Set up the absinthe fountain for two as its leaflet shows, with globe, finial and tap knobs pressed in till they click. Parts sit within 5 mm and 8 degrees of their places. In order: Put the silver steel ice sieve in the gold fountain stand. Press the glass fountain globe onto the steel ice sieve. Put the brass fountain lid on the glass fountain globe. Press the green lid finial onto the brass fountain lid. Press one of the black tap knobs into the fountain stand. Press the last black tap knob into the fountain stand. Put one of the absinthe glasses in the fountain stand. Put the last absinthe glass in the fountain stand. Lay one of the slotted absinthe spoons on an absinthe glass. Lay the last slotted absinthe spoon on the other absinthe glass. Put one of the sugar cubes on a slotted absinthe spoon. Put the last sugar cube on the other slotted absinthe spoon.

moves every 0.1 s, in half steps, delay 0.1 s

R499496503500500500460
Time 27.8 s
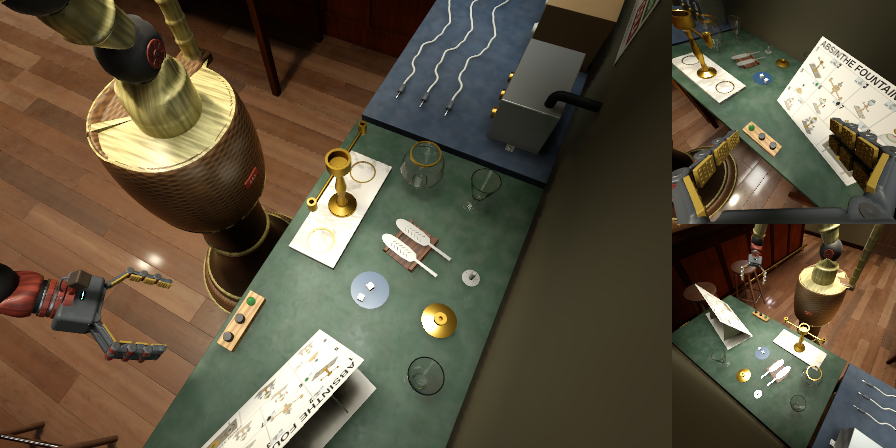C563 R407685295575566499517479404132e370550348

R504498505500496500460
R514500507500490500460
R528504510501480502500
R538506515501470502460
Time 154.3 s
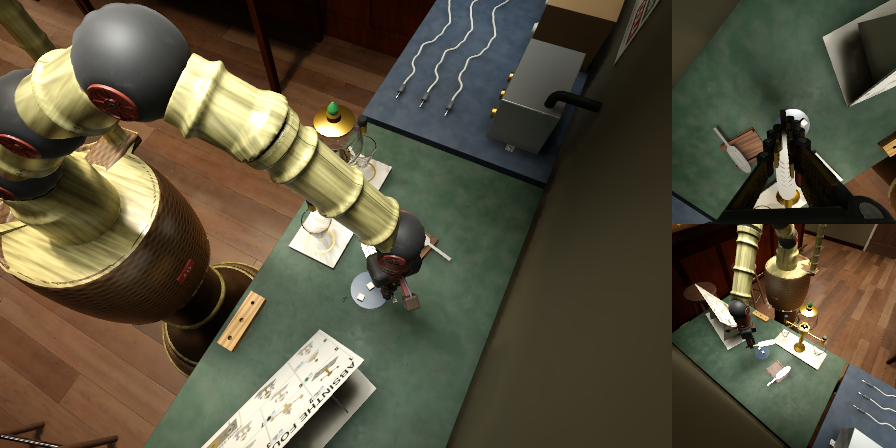C563 R516710315500600502405501468007e443565330

R450492505501538502500
R452494509500538500500
R452496509500538500500
R453496511501538502500
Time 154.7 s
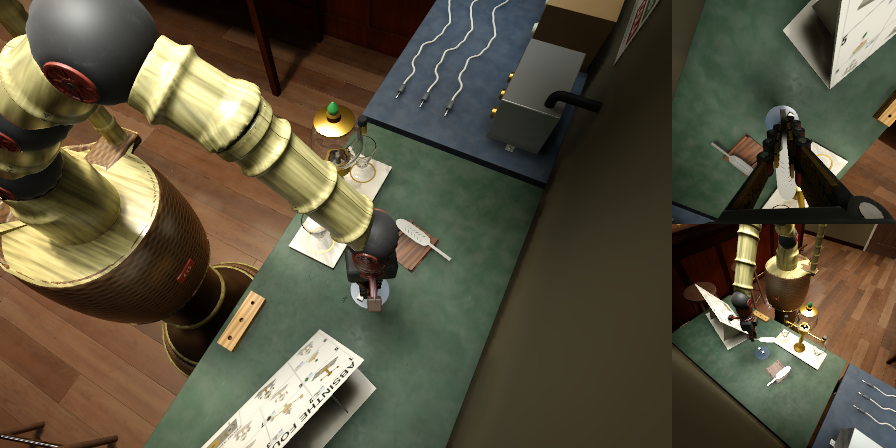C563 R504708316501600502400501499007e437557330

R453496511501536502500
R451496511499536503500
R451496511498538501500
R453496511500538500500
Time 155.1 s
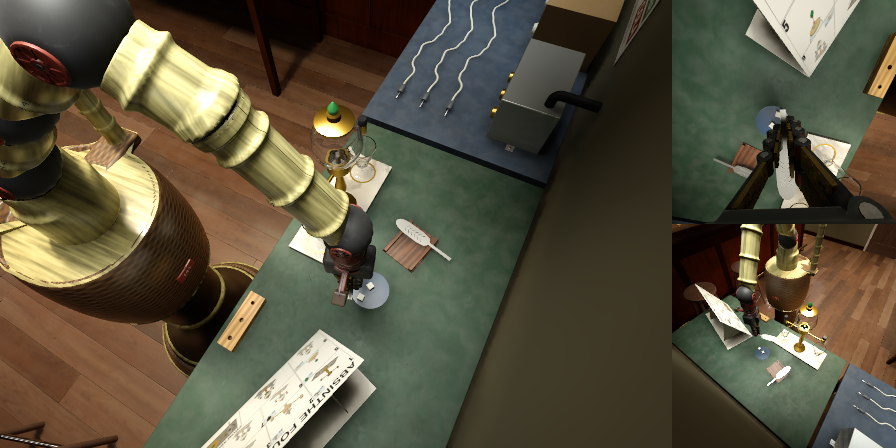C563 R496708318500600501403500523007e434554331

R453496511500538500500
R453496511501538502500
R451494511501536502500
R450496514500536500500
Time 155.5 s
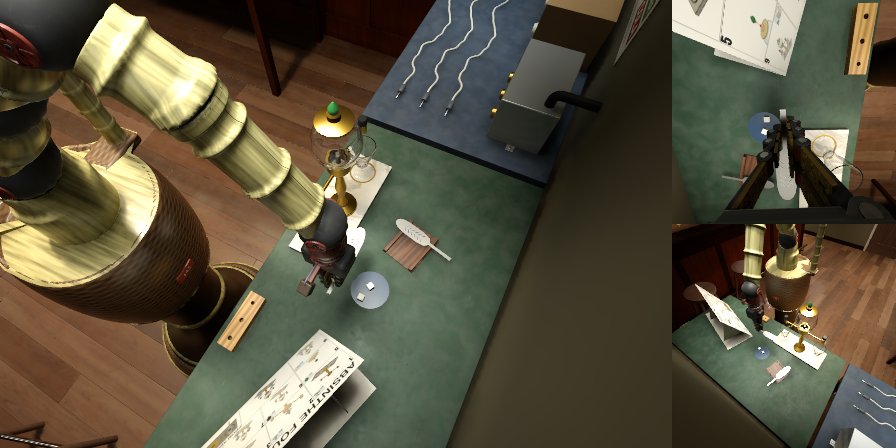C563 R487708321501600501413500549007e430550332

R447494517498538501500
R442494521499538503500
R437492526501536502500
R434494529500536500500
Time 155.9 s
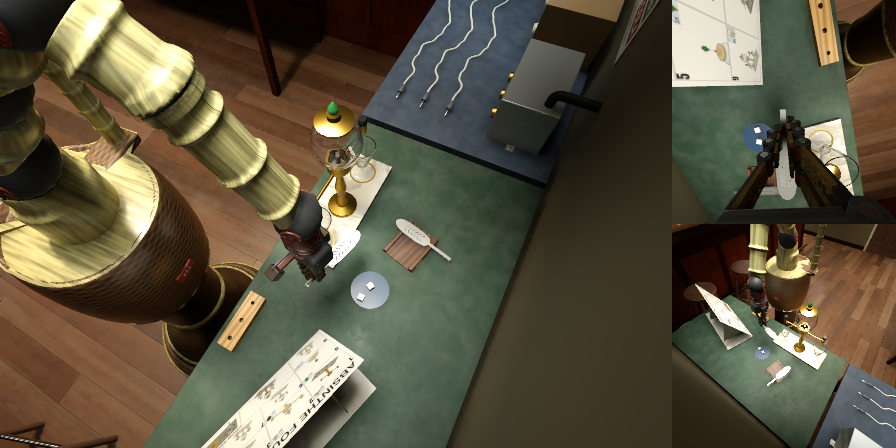C563 R476708324500600500429500570007e425546335

R427492534499538503500
R424490537499538503500
R422490542501538502500
R421492545501538502500
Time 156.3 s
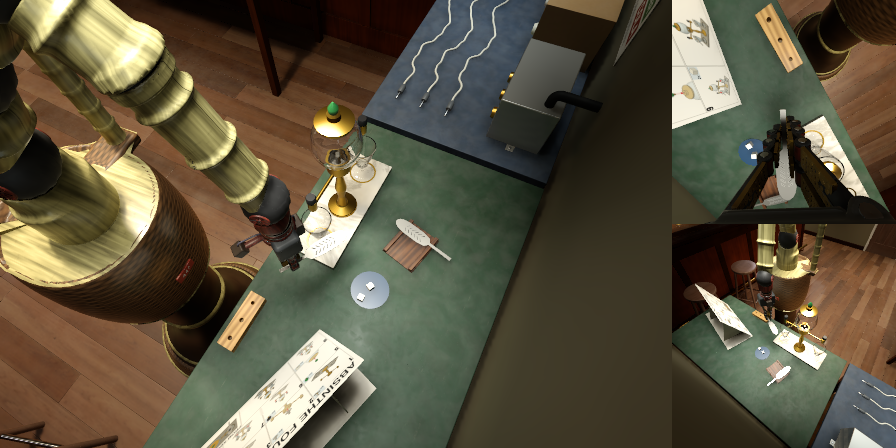C563 R462706331500600499451501587007e419541339

R425490550501538502500
R429492553501538502500
R437492558501538502500
R447494560501538502500
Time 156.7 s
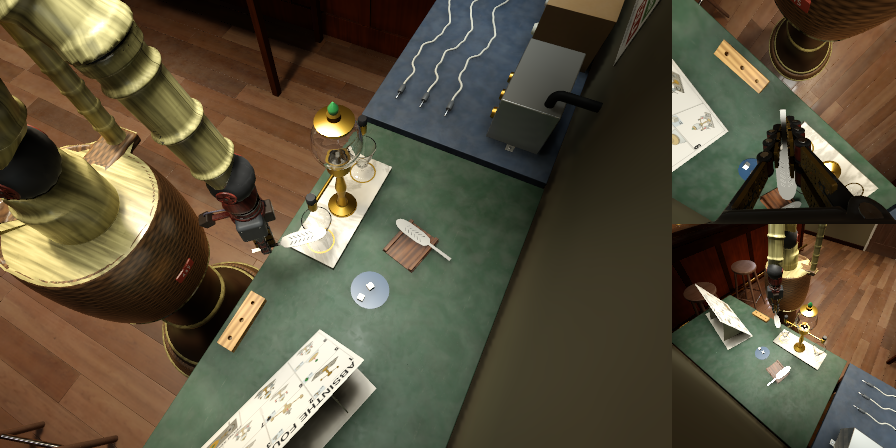C563 R446705342499600499476501597007e412537345

R457494565501536502500
R465496568502536499500
R473498571502538499500
R481500575502538499500
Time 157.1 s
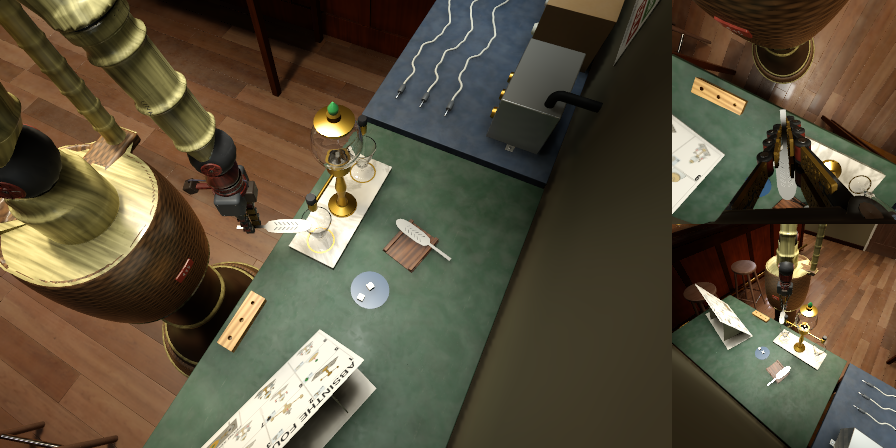C563 R437705356499600499503501600007e408535354

R488500578502538499500
R494500580502538499500
R500500575502538499500
R512502566502534499500
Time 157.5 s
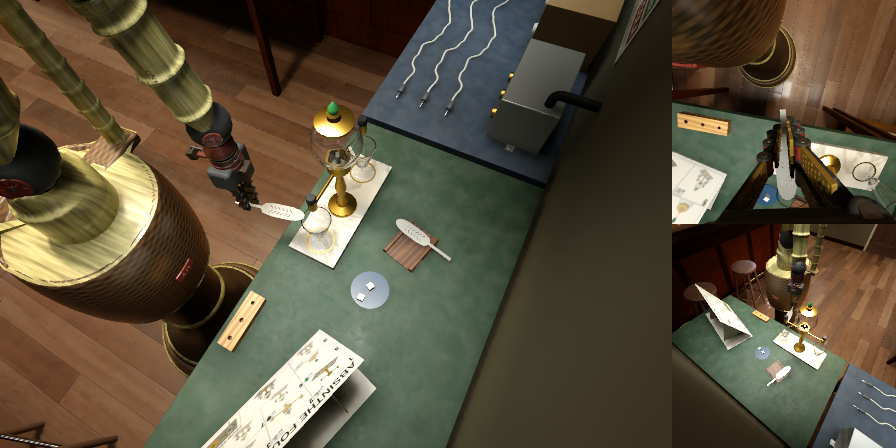C563 R434705372499600499531501595007e407536365

R535506533503526501500
R558508498503516501500
R565508474
R559506470501502497500
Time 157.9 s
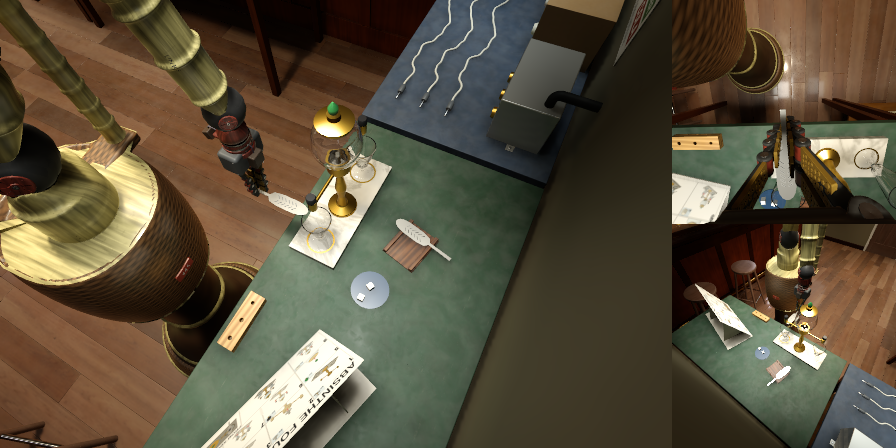C563 R441707380498600500548501588007e411539369

R539502478
R521498487
R506498493
R503498497
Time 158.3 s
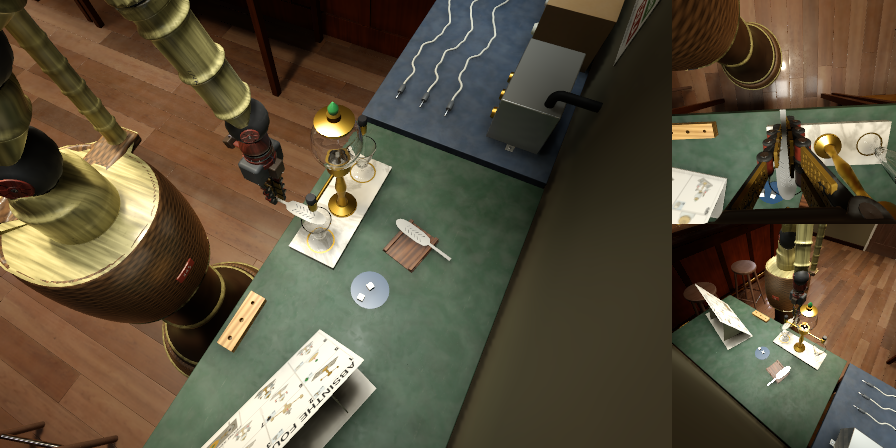C563 R451708375499600500549500587007e415541366

R501498497499500498500
hold
R497496499
hold
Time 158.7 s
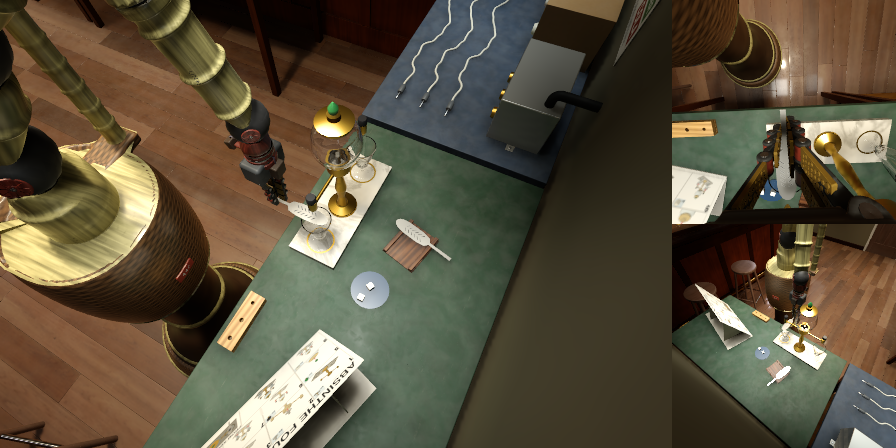C563 R451709375500600500549500587007e416541365

hold
hold
R507498495
R517502489
R522504485500502500500
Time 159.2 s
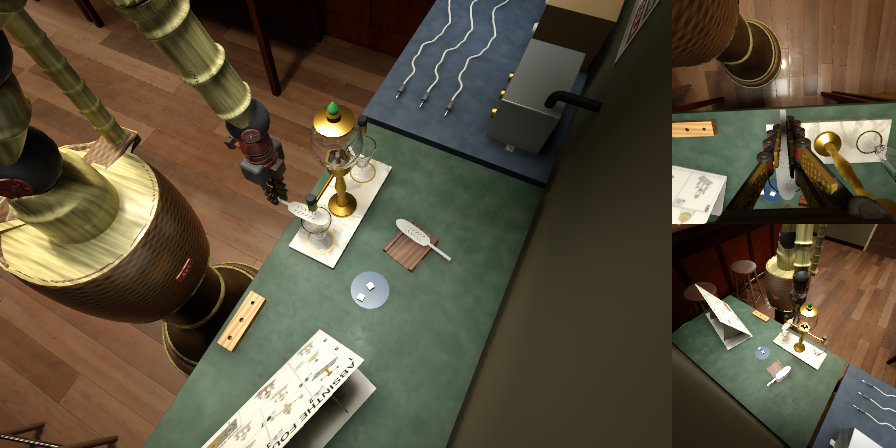C563 R452708375500600500549500587007e416541365

R520504485
R513506490
R507508495e511516500
R499510498
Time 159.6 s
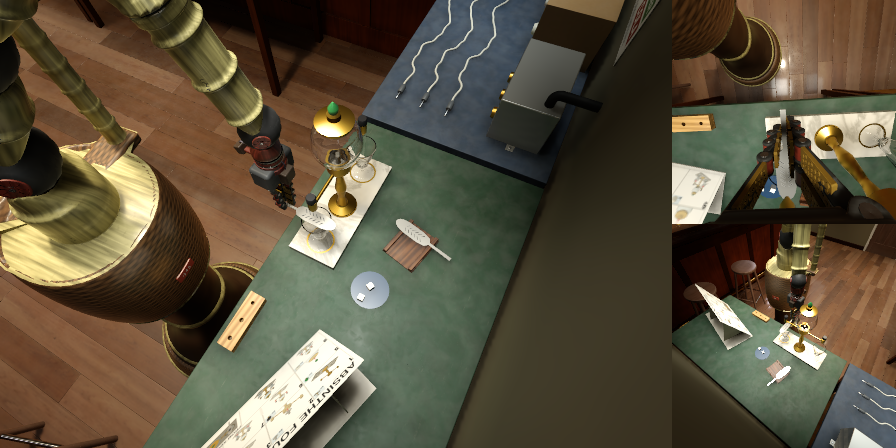C563 R457710372499600500550500587007e419543364

R497508499
hold
hold
hold
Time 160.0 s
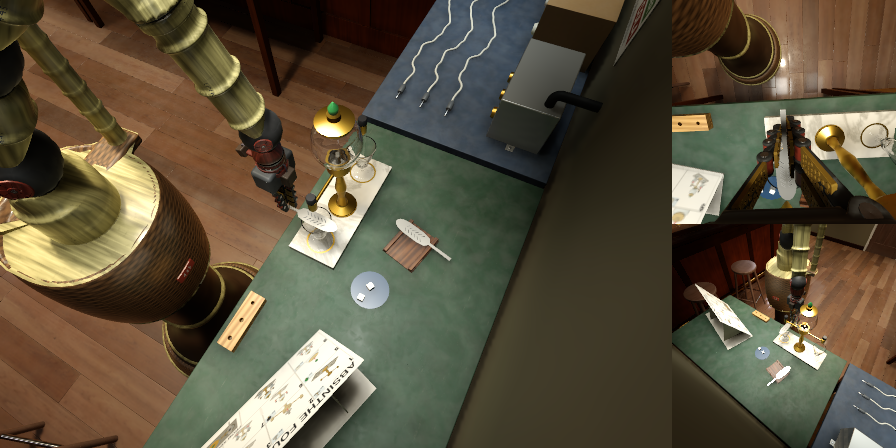C563 R457712372500600500550500587007e420545364

hold
R497498499500500500515
hold
hold
hold
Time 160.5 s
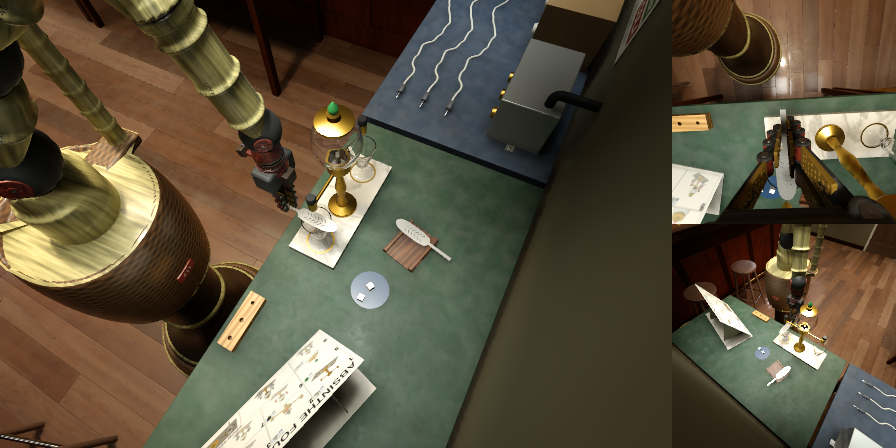C563 R457712372500600499550500587007e420545364

hold
hold
hold
hold
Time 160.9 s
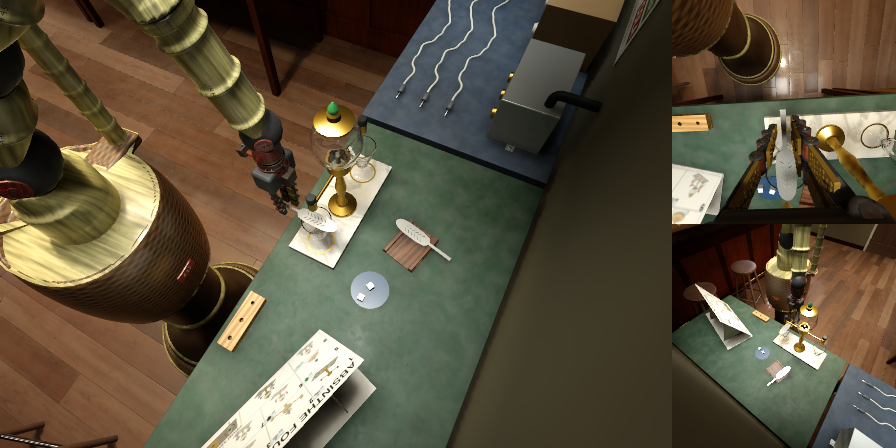C563 R457712372500600500550500587022e420545364

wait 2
R497478499
R496458495500500500512
R494452468
R489462435500498500500
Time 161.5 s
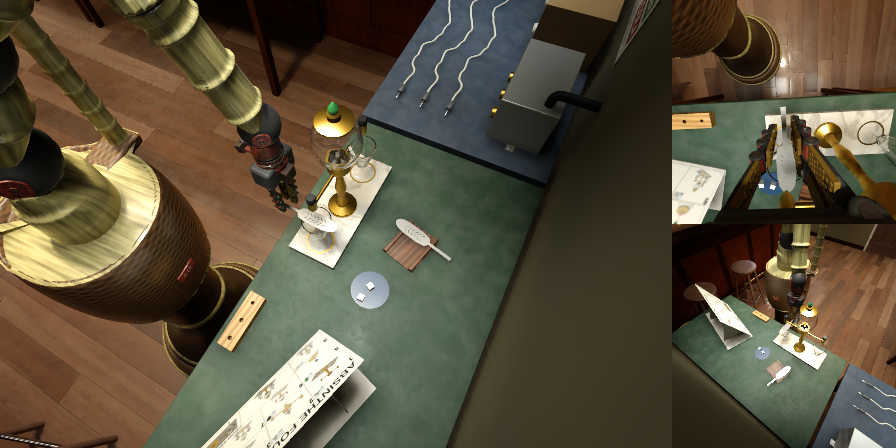C563 R457707371500600499550500587022e417542363

R495478407
R502494393499498498500
R516502390
R532504397497500499500
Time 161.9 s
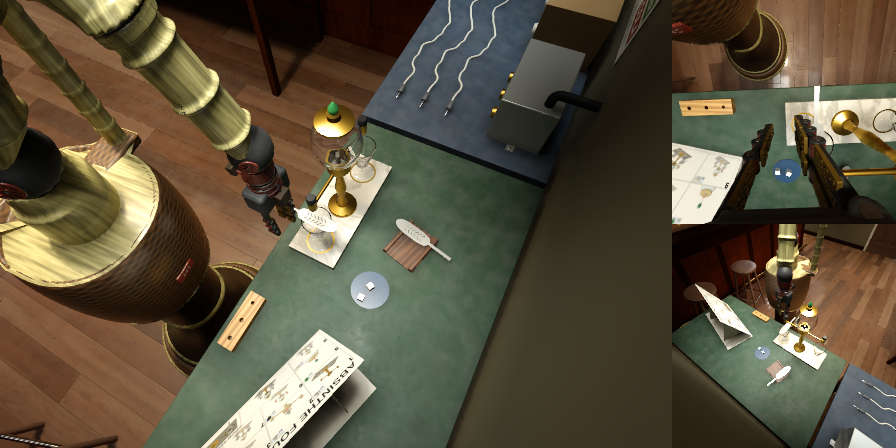C563 R457704352501600500548499588034e413539352

R557508417497502499500
R578516438497504499500
R596522461497506499500
R604526480497506499500
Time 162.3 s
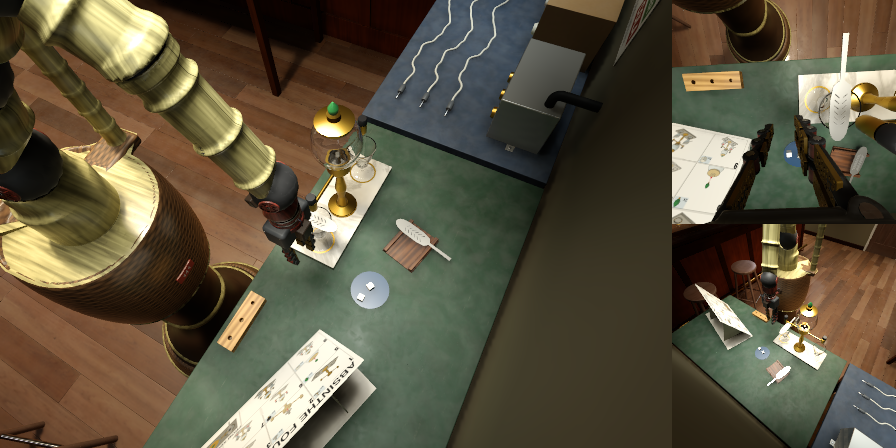C563 R470707336501600500550499587034e420543342

R608526491497506499500
R606526496499506498500
R604528501499506498500
R603528508499506498500
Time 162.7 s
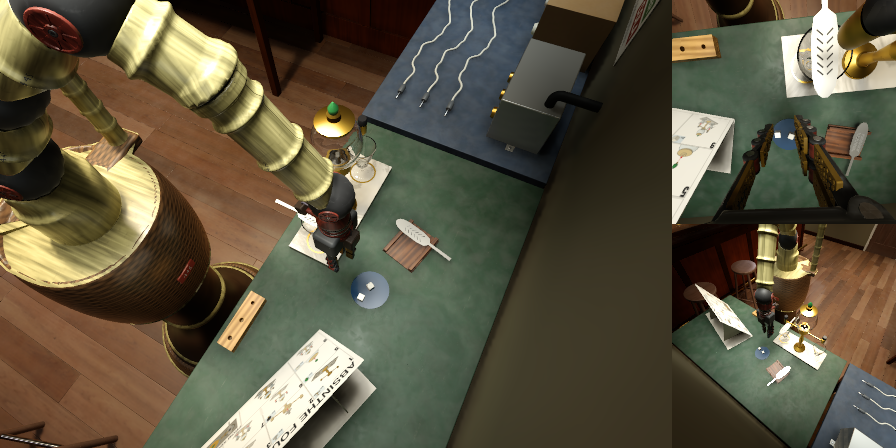C563 R493713334500600499554500584034e433554341

R604528516499508498500
R602528523501508497500
R602530528501508497500
R599530531501508497500
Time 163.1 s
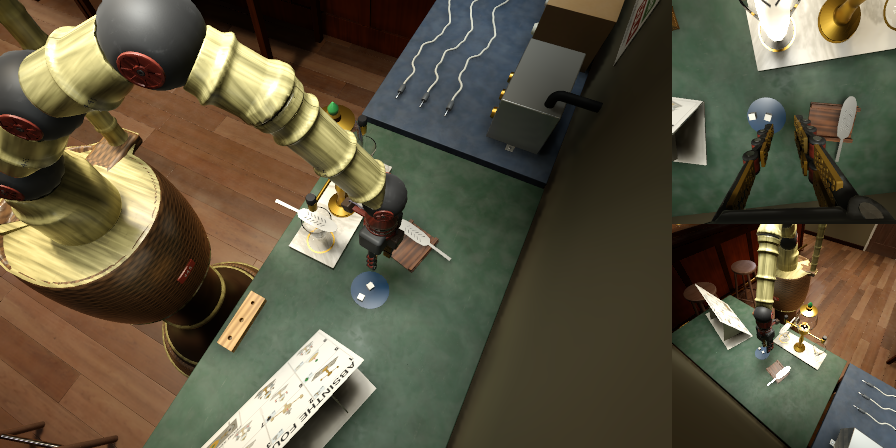C563 R515719338500600499558501581034e445568343

R600530533501510497500
R598528534501510497500
R595528533501508497500
R590526530501508497500
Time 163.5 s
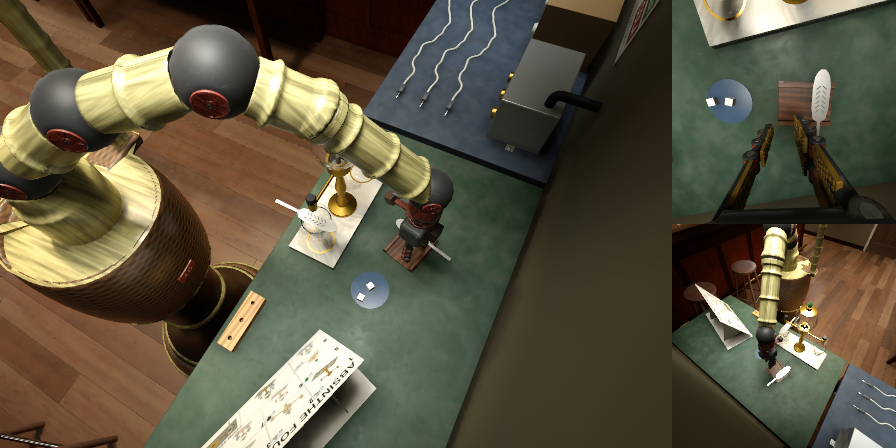C563 R537726345499600499564501577034e456585347

R577522525501508497500
R560516521
R538508515501502497500
R521504509501502497500
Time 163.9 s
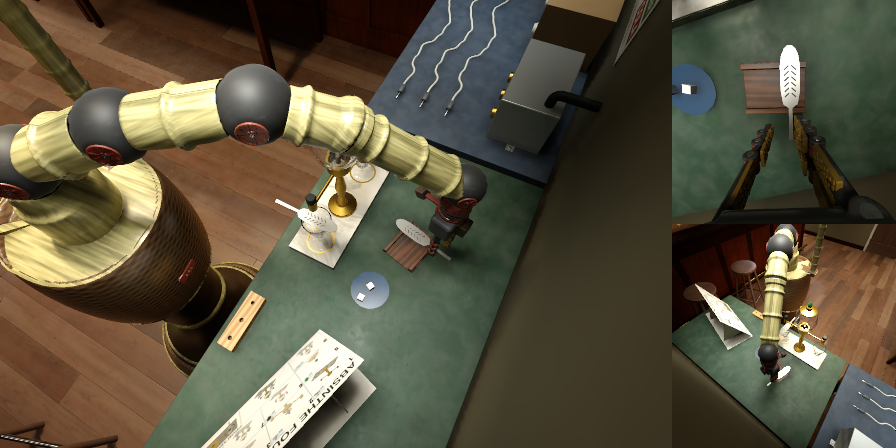C563 R552731350499600500567501574034e463603350

R510498504
R503498501
hold
hold
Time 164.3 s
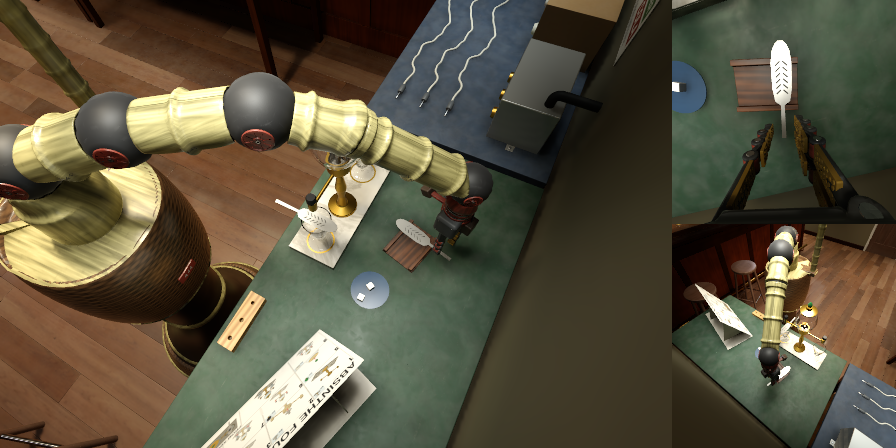C563 R555732351500600500568500574034e464607350

R497496499
hold
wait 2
R497514497500500500492
R497532497
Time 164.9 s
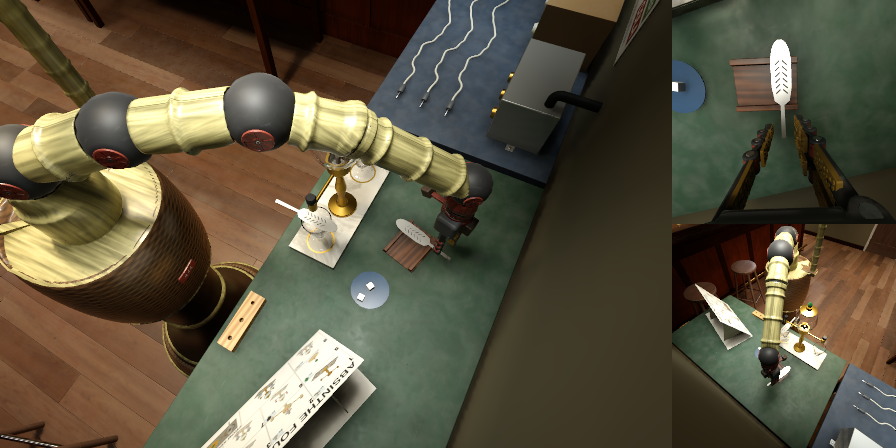C563 R555732351500600500568500574034e464607350

R496542495
R498534496
R496528500
R494520500
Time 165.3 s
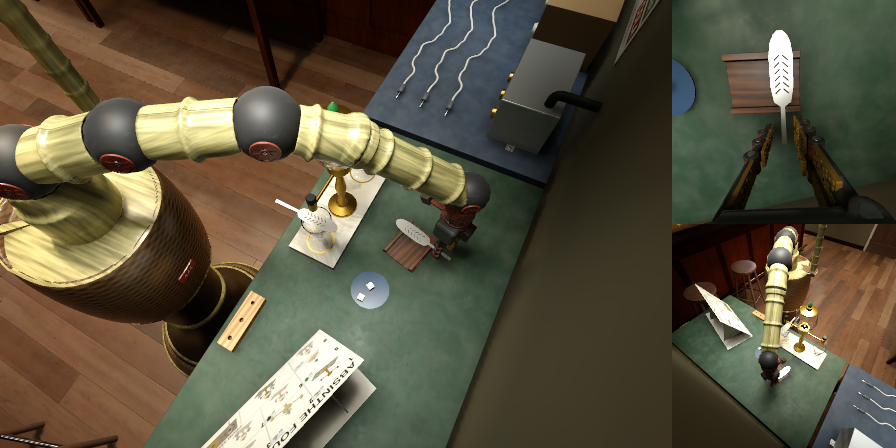C563 R555740350499600500568500574029e465614350

R496508500
hold
hold
R496496500499500498474
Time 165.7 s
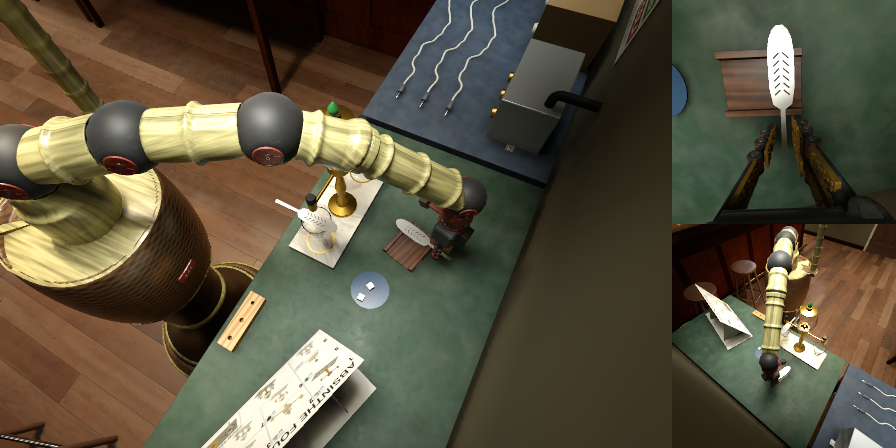C563 R555743351500600500568500574026e465616350

hold
hold
hold
R497496499
